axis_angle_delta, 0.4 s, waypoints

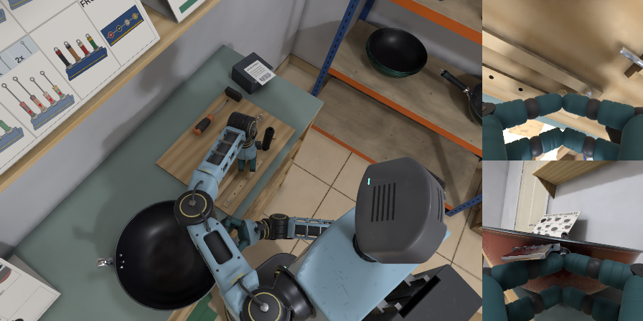R 308 170 61, 31 90 31, 92 -37 16, 0, tips 19 -7 110, 19 8 110, -19 6 110, -19 -7 112. L 468 -73 45, -13 -16 -98, 75 -67 1, 0, tips 18 6 109, 19 -7 109, -19 -6 108, -19 6 108. Base. Camera 105 348 1090, 32 -34 -88, -60 -80 9

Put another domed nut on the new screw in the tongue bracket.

right position: -0.1 -0.1 0.0; rotation: -0.09 -0.10 -0.99 0.5; thumb: 0.0 0.4 -0.2; index: 0.0 -0.6 -0.4; middle: 0.0 -0.2 -0.2; ring: 0.0 0.2 -0.1
left position: -0.4 0.8 3.0; rotation: 0.25 0.21 0.94 5.2; thumb: 0.0 -0.3 -0.2; index: 0.0 0.4 -0.3; middle: 0.0 0.3 -0.3; ring: 0.0 -0.3 -0.3
base: 0.0 0.1 0.0
